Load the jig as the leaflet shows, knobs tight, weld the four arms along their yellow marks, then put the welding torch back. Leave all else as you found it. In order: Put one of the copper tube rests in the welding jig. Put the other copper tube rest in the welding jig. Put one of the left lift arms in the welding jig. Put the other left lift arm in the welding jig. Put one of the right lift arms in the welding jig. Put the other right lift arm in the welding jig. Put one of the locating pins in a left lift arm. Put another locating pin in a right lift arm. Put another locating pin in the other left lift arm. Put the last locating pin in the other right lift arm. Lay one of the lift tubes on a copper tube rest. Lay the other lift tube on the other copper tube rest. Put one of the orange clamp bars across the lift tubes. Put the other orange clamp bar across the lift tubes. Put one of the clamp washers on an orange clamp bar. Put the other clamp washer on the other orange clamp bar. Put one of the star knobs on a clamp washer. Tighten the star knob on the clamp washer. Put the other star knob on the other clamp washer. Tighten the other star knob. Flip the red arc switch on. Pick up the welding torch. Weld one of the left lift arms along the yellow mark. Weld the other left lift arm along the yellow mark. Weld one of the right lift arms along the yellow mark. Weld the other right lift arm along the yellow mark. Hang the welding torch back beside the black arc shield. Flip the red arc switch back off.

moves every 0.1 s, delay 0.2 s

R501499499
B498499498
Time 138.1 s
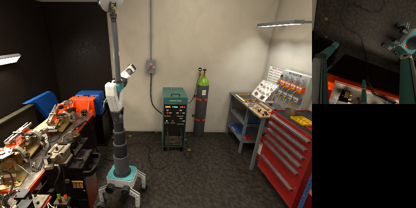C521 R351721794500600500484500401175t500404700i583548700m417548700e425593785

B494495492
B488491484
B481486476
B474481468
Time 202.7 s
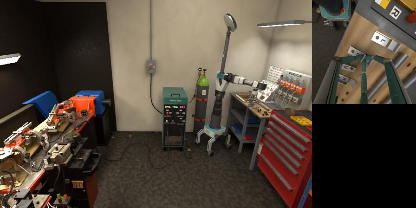C521 R858735862500600500600500499003t500490700i505504699m494504699e826644782

Rt500517493i480488490m520488490
R499499501
hold
hold
hold
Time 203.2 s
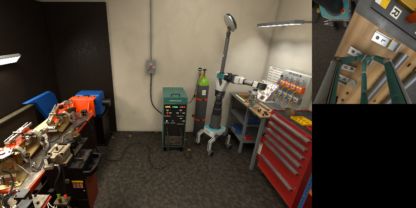C521 R858735862500600500600500499000t500492699i504503699m495503698e826644782

R500478505
R502458511
R506444523
R509445535
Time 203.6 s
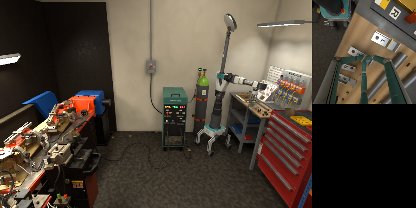C521 R859731863500600500600500499000t500492699i504503699m495503698e826643783

R514457547
R517470555500500500500e550492540
R519483562e553491549
R520491565
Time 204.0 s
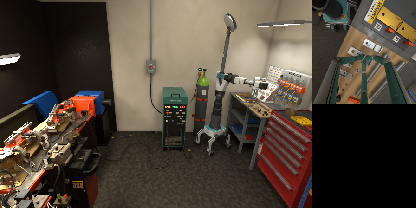C521 R862717874500600500600500499000t500492699i504503699m495503698e834642788

R521496568
R521498568
R521498569
R521498569
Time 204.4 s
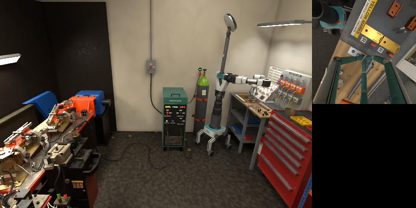C521 R870714897500600499600500499000t500492699i504503699m495503698e855640810

R521498569e530498563
R521498568e525497561
R521498568e521497562
R521498568e517498562
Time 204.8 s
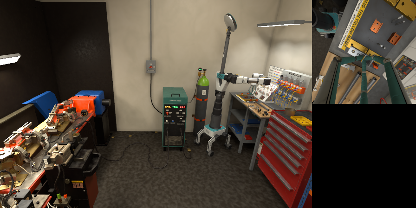C521 R877714919500600499600500499000t500492699i504503699m495503698e867639831

R521498569
R521499569
R521499568
R520501567501500499500
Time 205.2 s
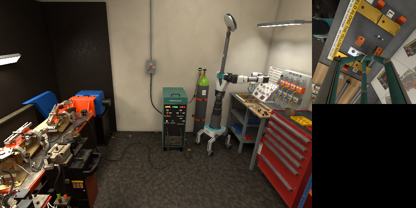C521 R885714940500600499600500499000t500492699i504503699m495503698e872638853

R519508564
R517518559
R516532553
R514540545
